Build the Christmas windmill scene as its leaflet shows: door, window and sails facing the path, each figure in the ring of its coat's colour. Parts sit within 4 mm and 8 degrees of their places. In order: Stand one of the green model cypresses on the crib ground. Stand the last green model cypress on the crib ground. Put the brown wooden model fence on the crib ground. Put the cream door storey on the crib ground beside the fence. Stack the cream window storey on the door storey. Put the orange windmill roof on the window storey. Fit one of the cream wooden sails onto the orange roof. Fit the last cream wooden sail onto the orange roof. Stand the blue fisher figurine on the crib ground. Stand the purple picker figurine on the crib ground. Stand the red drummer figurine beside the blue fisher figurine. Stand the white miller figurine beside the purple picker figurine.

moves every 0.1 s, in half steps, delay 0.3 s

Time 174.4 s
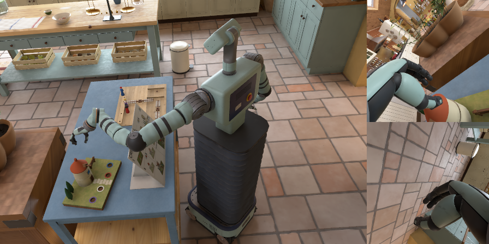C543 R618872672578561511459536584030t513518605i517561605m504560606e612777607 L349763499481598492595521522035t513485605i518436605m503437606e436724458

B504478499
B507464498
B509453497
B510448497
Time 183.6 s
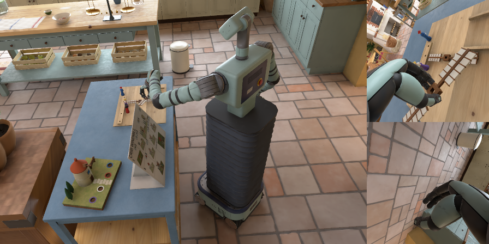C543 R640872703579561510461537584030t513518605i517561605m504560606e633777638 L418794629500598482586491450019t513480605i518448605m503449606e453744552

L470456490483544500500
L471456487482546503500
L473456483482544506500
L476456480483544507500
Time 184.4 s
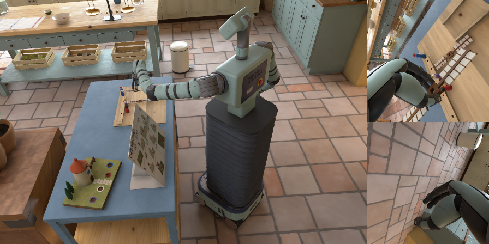C543 R640872703579561510461537584030t513518605i517561605m504560606e633777638 L402774624475589462532471410019t513480605i518448605m503449606e446729552

L480460465485542513500
L481462460486542515500
L484466457487542517500
L484470455489540518500
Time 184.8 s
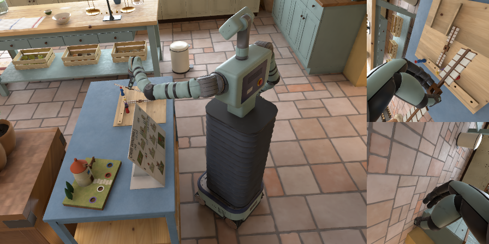C543 R640872703579561510461537584030t513518605i517561605m504560606e633777638 L397766619457582463507463408019t512480605i517448605m503449606e445726548

L487474455490536517500
L490482463494526512500
L494488475496518508500
L498492487
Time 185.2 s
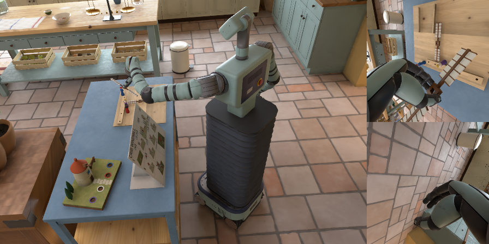C543 R640872703579561510461536584030t513518605i517561605m504560606e633777638 L392759611436572473483453413019t512480605i517448605m503449606e443723537

hold
L502498499500500500500
hold
hold
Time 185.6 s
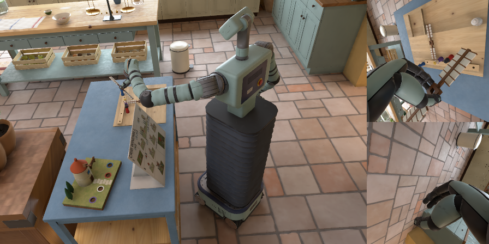C543 R640872703579561510461536584030t513518605i517561605m504560606e633777638 L390756605428566481474449418019t512480605i517448605m503449606e442723530

B498507506
L500496497 B496520515
B493533524
Lt499487497i500507498 B490544532
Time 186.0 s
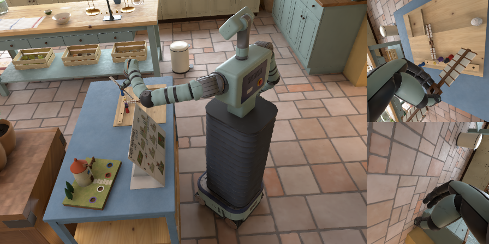C543 R640872703579561510461537584030t513518605i517561605m504560606e633777638 L390756605428566481474448418019t512480605i517448605m503449606e442723530

B488552539
B487556542
B486556542
B487553539
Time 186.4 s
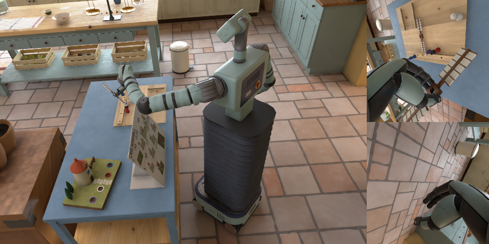C543 R620872694578561517454537581030t513518605i517561605m504560606e616777626 L379756576430566475481448417019t512480605i517448605m503449606e437723500

B489546534
B492535527
B495522517
B498510507
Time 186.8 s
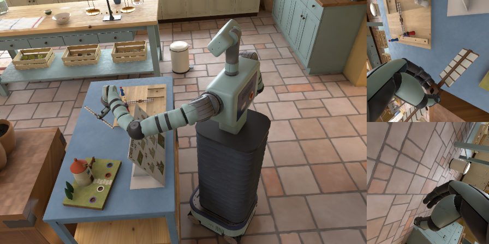C543 R594871679575561526445536575030t513518605i517561605m504560606e601777615 L368756534433567468490449415019t511480605i518448605m503449606e435723472

hold
hold
hold
L501498491501500502500
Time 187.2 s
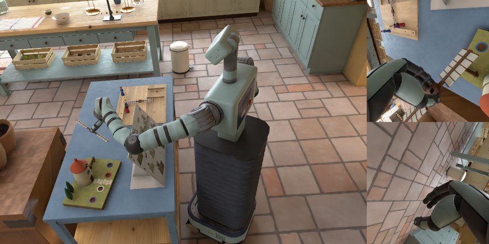C543 R583871671574560530441536572030t513518605i517561605m504560606e592777607 L365756513435567464495449414019t511480605i518448605m503449606e435723456

hold
Lt502487497
hold
hold
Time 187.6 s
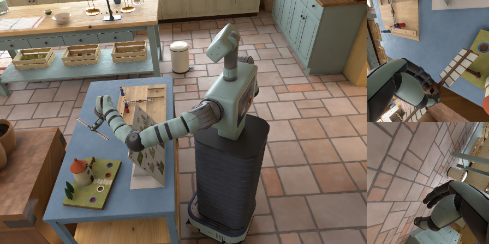C543 R583872672573561530441537572030t513518605i517561605m504560606e592777607 L366756515434566464496448415019t511480605i518448605m503449606e436723455

hold
L497494486499504503500
L489494468498510505500
L489496451495518509500
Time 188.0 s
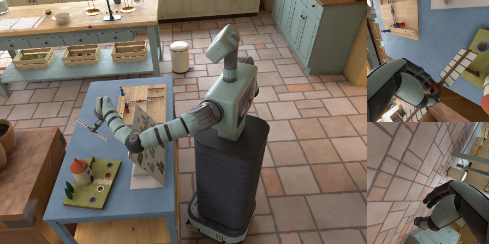C543 R583872672574561530441537572030t513518605i517561605m504560606e592777607 L366756515434566464495448414019t512480605i518448605m503449606e435723455

L490496437494522513500
L498498434495526515500
L507504437493528516500
L513510439494528517500
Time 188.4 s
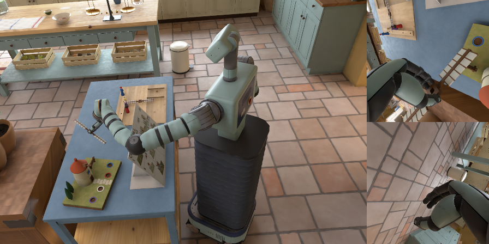C543 R583872672574561530441537572030t513518605i517561605m504560606e592777607 L363755507427561469490446417019t512480605i518448605m503449606e439723447

L516516442496528517500
L521524444496528517500
L524532447497528519500
L525540449498528518500
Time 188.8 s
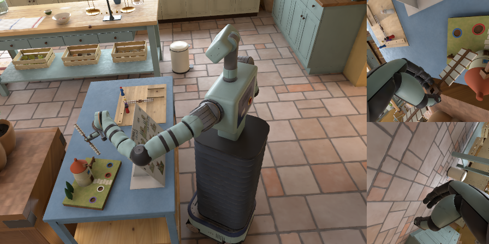C543 R583872672574561530441536572030t513518605i517561605m504560606e592777607 L364757494415550484480440422019t512480605i518448605m503449606e447722432

L526548451501528519500
L525560454501526519500
L522568457501524519500
L511564468500520515500
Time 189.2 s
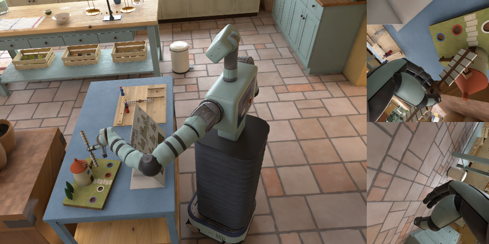C543 R583872672574561530441536572030t513518605i517561605m504560606e592777607 L368764484408540500473436428019t512480605i518448605m503449606e455722422

L499552477500512511500
L487534490500506506500
L483514500
L489502504
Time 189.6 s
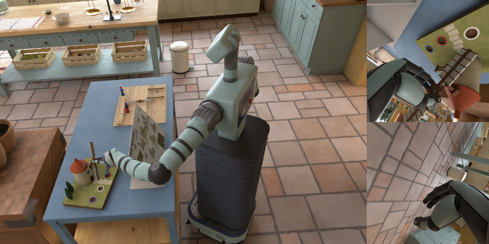C543 R583872672574561530441536572030t513518605i517561605m504560606e592777607 L372779475405526518469433433019t512480605i518448605m503449606e464730416

hold
hold
hold
hold
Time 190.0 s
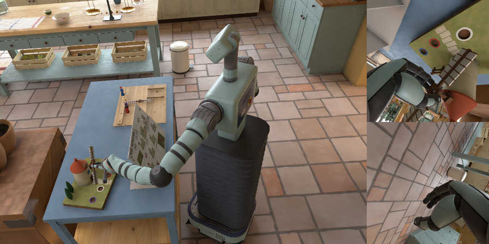C543 R583872672574561530441536572030t513518605i517561605m504560606e592777607 L369783474405524520469432433019t512480605i518448605m503449606e463733418

hold
L501496502
hold
L503496501
hold
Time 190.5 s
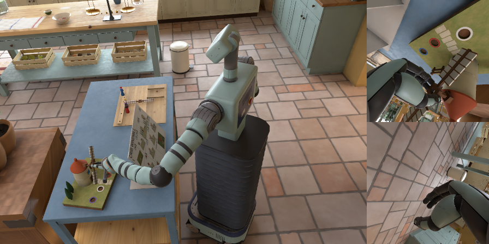C543 R583872672574561530441536572030t513518605i517561605m504560606e592777607 L369783474405524520469432433019t512480605i518448605m503449606e463733418

Lt500488497
hold
L500498500496504501500
L500498500492508501500
L500500500490508502500
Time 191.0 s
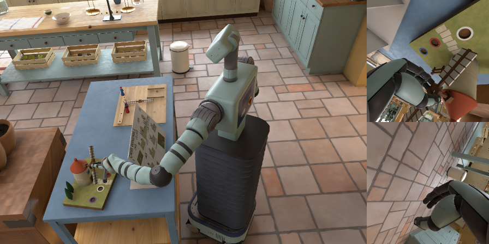C543 R583872672574561530441536572030t513518605i517561605m504560606e592777607 L369783475405524520469432434019t512480605i518448605m503449606e463733418

L497500499491506504500
L494500500494504502500
L490500502
L488498503
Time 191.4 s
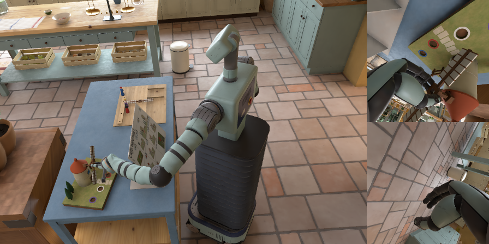C543 R583872672574561530441536572030t513518605i517561605m504560606e592777607 L369783475406524523467429438019t512480605i518448605m503449606e463733418

L488498503
L493498503
hold
hold
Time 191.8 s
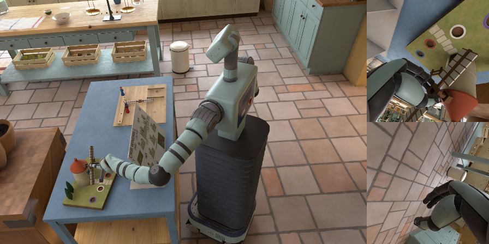C543 R583872672574561530441536572030t513518605i517561605m504560606e592777607 L366784475406524524466427441019t512480605i518448605m503449606e461735420

L496498501
L490500502
L488500503500498500500
L486500503
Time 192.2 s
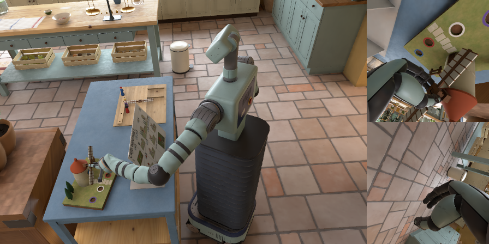C543 R583872672574561530441536572030t513518605i517561605m504560606e592777607 L365784475406524524466427441019t512480605i518448605m503449606e461735421

L488500503502498499500
L488500503
hold
hold
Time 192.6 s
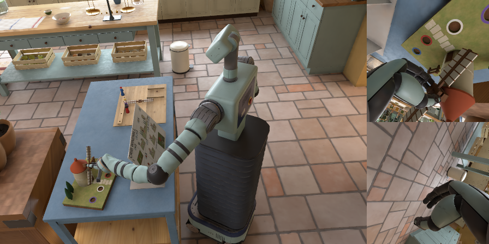C543 R583872672574561530441536572030t513518605i517561605m504560606e592777607 L362785476406524523467427441019t512480605i518448605m503449606e459737424

hold
Lt500494499i500503499m500503499
Lt500501500i500501500m500501500
Li500499500m500499500
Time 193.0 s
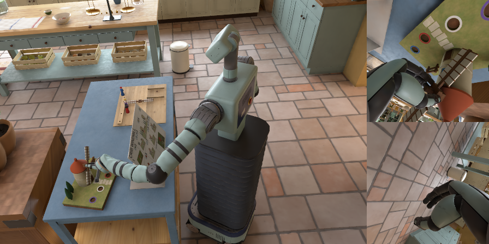C543 R583872672574561530441536572030t513518605i517561605m504560606e592777607 L361785476406524523467427440019t512481605i518448605m503449606e458738425

Lt500501500i500498500m500498500
Lt500501500i500497500m500497500
Lt500502500i500497500m500497500
Lt501507500i500490500m500488499
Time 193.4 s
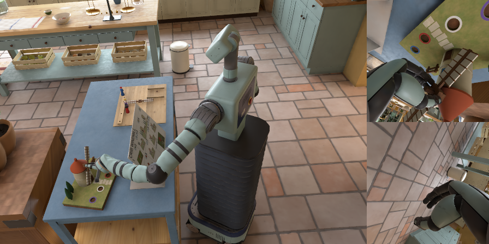C543 R583872672574561530441536572030t513518605i517561605m504560606e592777607 L361785476406524523467427440022t512483605i518447606m503448606e458738425

Lt501508500i500488500m500487499
Lt501505500
Lt500501500
Lt500499500
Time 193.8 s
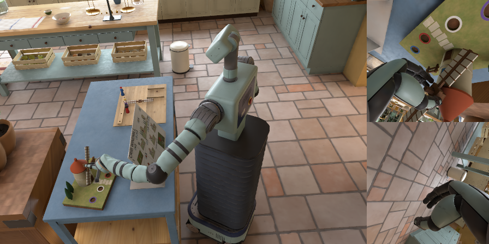C543 R583872672574561530441536572030t513518605i517561605m504560606e592777607 L361785476406524523467427440033t512486605i518441606m503441606e458738425

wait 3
L518492497501500502500
L536486492
L545474489500496500500
L547462488500490500500
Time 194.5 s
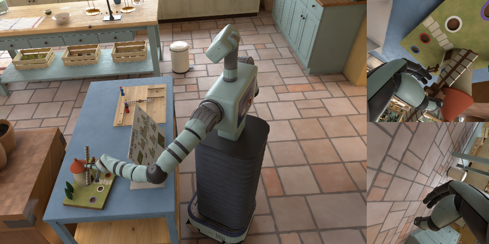C543 R583872672574561530441536572030t513518605i517561605m504560606e592777607 L361785476406524523467427440043t512489605i518433605m503433605e458738425

L545448484500482500500
L538438483501472497500t500499500i500501500
L527446487500468496500
L517458489502466493500
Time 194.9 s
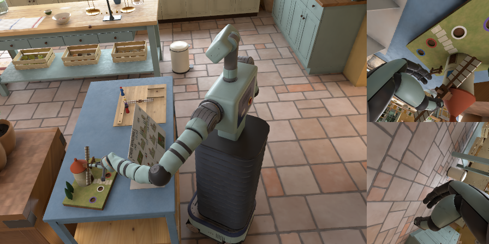C543 R583872672574561530441536572030t513518605i517561605m504560606e592777607 L369781474405524519470427438043t512489605i518433605m503433605e463730417

L511466489501466491500
L509472490502466488500
L508474488504464488500
L508476488504466488500
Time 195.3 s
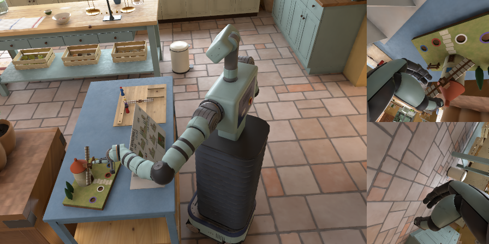C543 R583872672574561530441536572030t513518605i517561605m504560606e592777607 L376770469404527496483428433042t512488605i518434606m503433605e466721412

L508480486504466488500
L508482486506466487500
L507484484508468486500
L504488483508468486500m500501500
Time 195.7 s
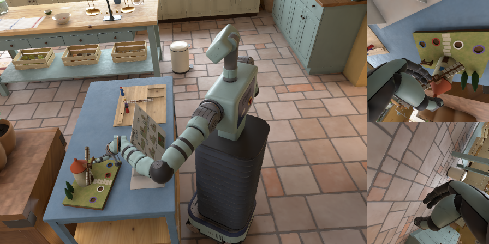C543 R583872672574561530441536572030t513518605i517561605m504560606e592777607 L378765465412537469496431428042t512488605i518434606m503433605e464719413

L504492483509468486500
L503494481510470487500
L502496482510472487500
L502498482511474489500
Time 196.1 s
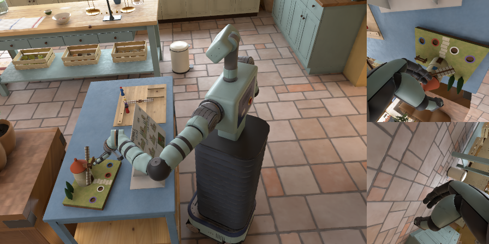C543 R583872672574561530441536572030t513518605i517561605m504560606e592777607 L380762461427548451508435424042t512488605i518434606m503433605e462717415

L502498488510480492500
L501500491506486493500
hold
L502496499500498500500
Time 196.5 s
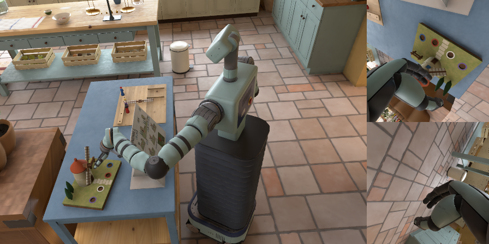C543 R583872672574561530441536572030t513518605i517561605m504560606e592777607 L380763457443558442518440422041t512488605i518434606m503434605e460717416

hold
hold
hold
B502496494
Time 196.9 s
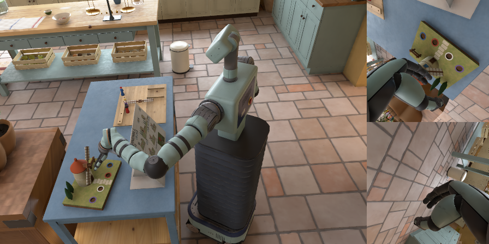C543 R583872672574561530441536572030t513518605i517561605m504560606e592777607 L380763456447560441521441422041t512488605i518434606m503434605e460717416

B505488484
B509480472
B512472461
B515464452
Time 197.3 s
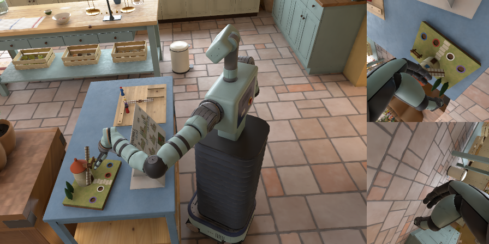C543 R585871672574561529442536573030t513518605i517561605m504560606e593777608 L380763459446561442520442421041t512488605i518434606m503434605e459717418

B517457444
B519453436
B520449430
B521445427
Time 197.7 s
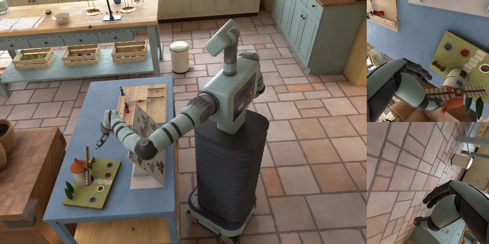C543 R610872682578561517454536581030t513518605i517561605m504560606e608777617 L374763504438560450507441419041t512488605i518434606m503434605e446717451

B522444425
B522444424
B521445426
B520447429
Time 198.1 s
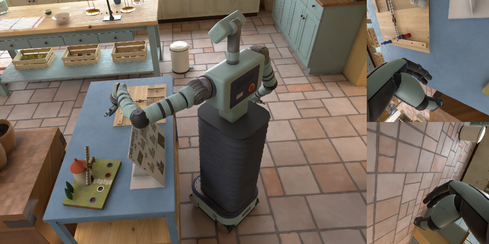C543 R643872688579561502470536588030t513518605i517561605m504560606e626777624 L377763559429560463491441420041t512488605i518434606m503434605e438717487

B519451434
B517456441
B515462450
B513470459
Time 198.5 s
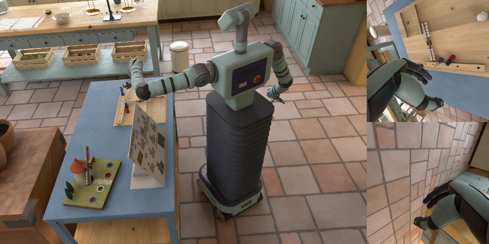C543 R682872687578561484491537593030t513518605i517561605m504560606e651777628 L394763622423560480474441424041t512488605i518434606m503434605e437716538

B510478469
B506486481
B503494492
hold
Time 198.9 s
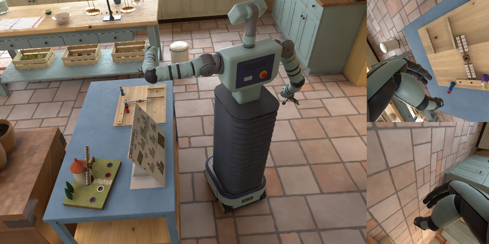C543 R709872681574561472505537593030t513518605i517561605m504560606e671777627 L414763661420560492462441429041t512488605i518434606m503434605e445716577

hold
hold
hold
hold
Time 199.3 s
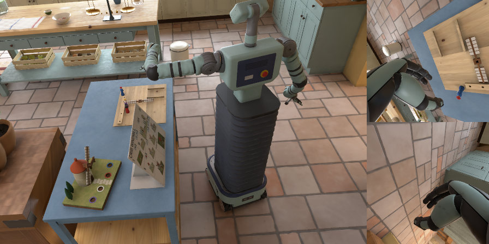C543 R711872680574561471507536593030t513518605i517561605m504560606e673777627 L415763664420560494461441429041t512488605i518434606m503434605e446716580

L504496502
hold
hold
hold
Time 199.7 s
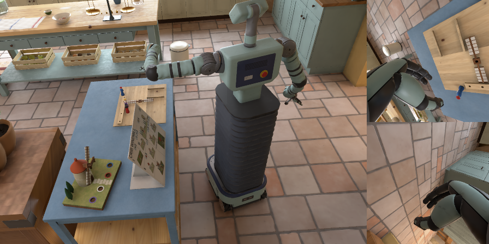C543 R711872680574561471507536593030t513518605i517561605m504560606e673777627 L416763664420560494461441429041t512488605i518434606m503434605e446717580

R501506498e493514497 L501506498e499498502
R501524498e484534491 L502524501e498504504
R500540500e482550492 L502538501e498516504
R502546501e482554496 L502546501e498522504
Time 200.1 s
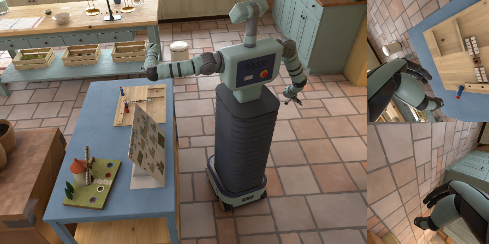C543 R711872680574561471507537593030t513518605i517561605m504560606e672778627 L415764664420560494461441429041t512488605i518434606m503434605e445716581

R500546500e480552500 L500546500e498522504
R501540498e484548497 L501538498e498518504
R501530498e488546488 L501526498e499514502
R502514501e490536480 L501510498e499504502
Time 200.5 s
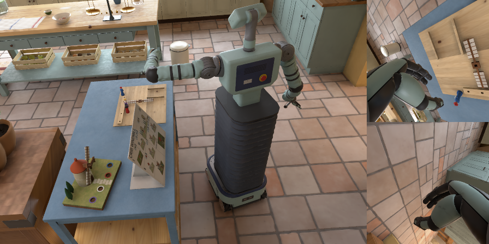C543 R711883680574561471507537593030t513518605i517561605m504560606e668790626 L415775664420560494461441429041t512488605i518434606m503434605e445721581

Re492518488 L503498497
hold
L501496498
hold
